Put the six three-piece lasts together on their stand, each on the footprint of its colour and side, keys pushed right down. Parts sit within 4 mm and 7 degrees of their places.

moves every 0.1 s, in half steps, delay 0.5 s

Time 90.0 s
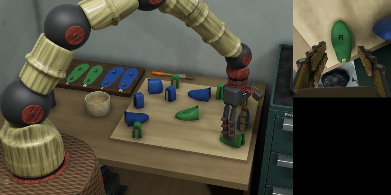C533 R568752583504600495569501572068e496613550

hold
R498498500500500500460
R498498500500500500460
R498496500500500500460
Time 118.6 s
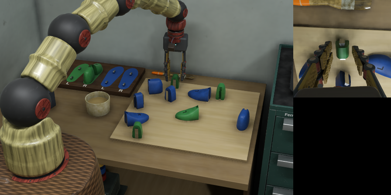C533 R521749680499600500598501480043e472634598

R498496498500500500460
R498496498500500500463
hold
hold
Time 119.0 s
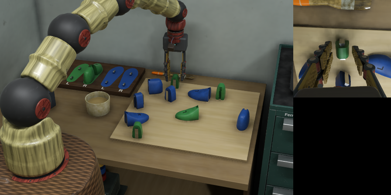C533 R521749680499600500598501480042e472634598

hold
R496492499
R490478501
R477462503
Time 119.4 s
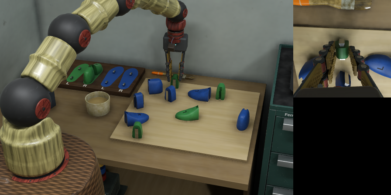C533 R521749680499600500598501480028e472634598

R446444509
R413436515500502500500
R386436523
R376448524500504500500
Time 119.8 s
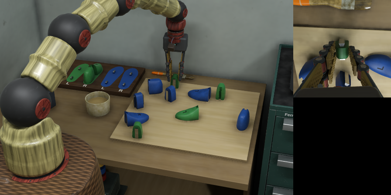C533 R521748680499600500598501480027e471634598

R372458526
R373462528500504502500
R371464528500504502500
R371468528500504502500
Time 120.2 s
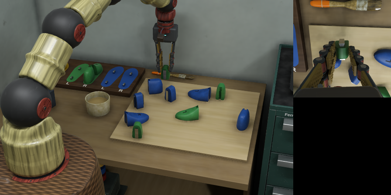C533 R506737683500600500598500479027e462622597

R371468528500504502500
R372472526500504502500
R372478526500504502500
R376486526500504500500
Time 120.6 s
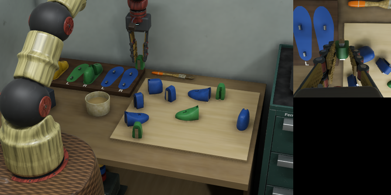C533 R480730689500600500597500476027e448614598

R392504522
R417520515
R455528508
R484526502
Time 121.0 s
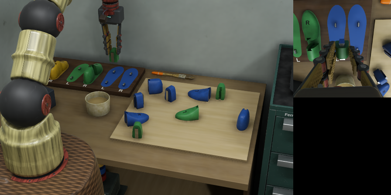C533 R453725695500600500596500473027e435611600

R498514498
hold
hold
R501496496
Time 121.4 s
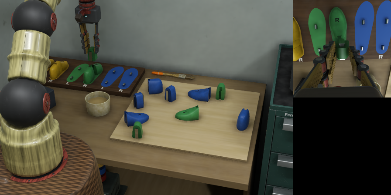C533 R435728700501600499596499472027e426615603

hold
R504498497
R506498497
hold
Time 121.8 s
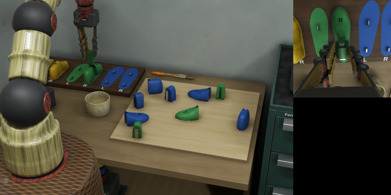C533 R434730700500600500596500472027e426615604

R503496496
hold
hold
hold
R503502496
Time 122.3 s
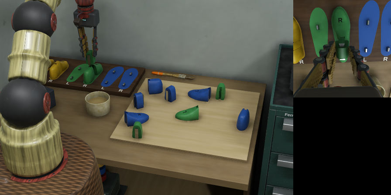C533 R435731700500600500596500472027e426616604

R503506496500500502500
R501508496
R500506498
R501504496
R501500492
R499500490
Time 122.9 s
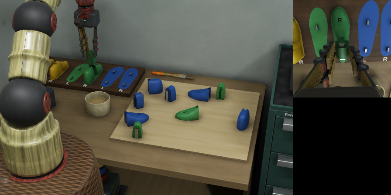C533 R435731700500600500596500472027e426616604

R501502492
R501506496
R502508500
R502508500
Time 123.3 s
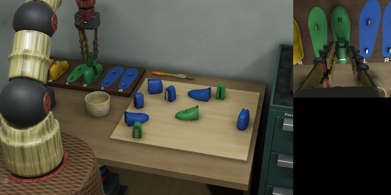C533 R435733699499600499596501472027e426617604

R502508498
R502506498
R502508498
R500508498
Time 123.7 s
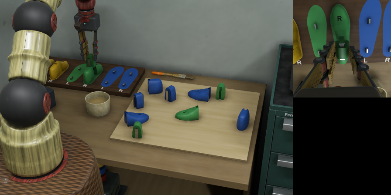C533 R435735699499600500596501472027e426617605

R501508496
R501508496
R503508496
R502508498
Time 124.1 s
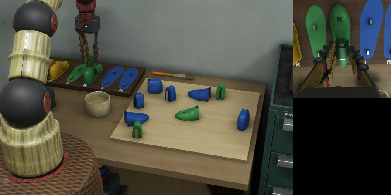C533 R435737699499600500596501472027e426619605

R500508498
R501508496
R501508496
R503508496
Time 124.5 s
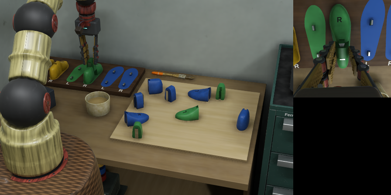C533 R435740699499600500596501472027e426620606

R501510496
R500508498
R500502498
hold
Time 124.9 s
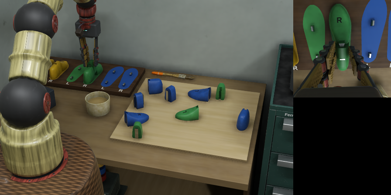C533 R435742699499600500596501472027e426621607

hold
hold
R503496496502500500510
R503496496500502500508
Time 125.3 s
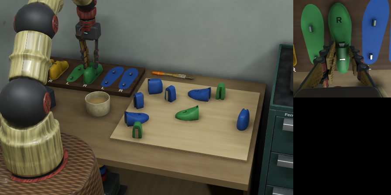C533 R435745699499600499596501472027e427623607

hold
R500498498500500500500
hold
hold
hold
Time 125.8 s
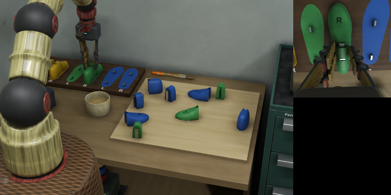C533 R435745699499600500596501472027e427622607

R502488498
R502476500
R503470506
R505474509
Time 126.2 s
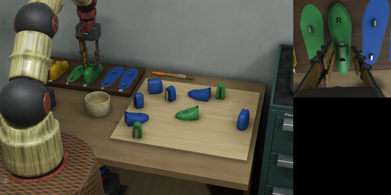C533 R435745699499600500596501472036e427623607

R505486509
R503492504
R502496498
hold
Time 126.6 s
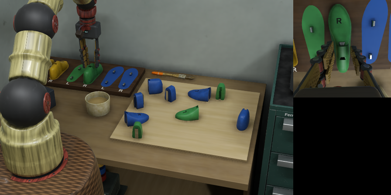C533 R435741700499600500596501472036e427621607

hold
hold
R500496498500502500464
R500494498
